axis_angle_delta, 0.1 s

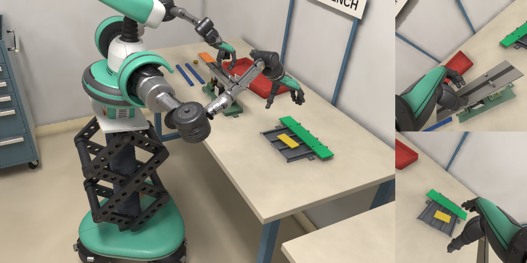R 494 -402 1069, 1 0 -100, 100 0 1, 96, tips 15 -12 123, 21 106 124, 4 106 125, -13 107 122, -28 104 102. L 472 -5 1030, 1 0 -100, -100 0 -1, 27, tips 15 -26 124, 23 -68 126, 6 -68 126, -10 -41 66, -21 -39 60. Base. Camera -257 -1314 1750, 34 74 -58, 92 -40 2

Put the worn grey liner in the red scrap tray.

right position: 0.0 0.0 0.0
left position: 0.0 0.0 -0.1; gripper: 2.9; thumb: 0.0 0.2 0.0; index: 0.0 -0.3 0.0; middle: 0.0 -0.3 0.0; little: 0.1 0.0 0.0
base: 0.0 0.0 0.0
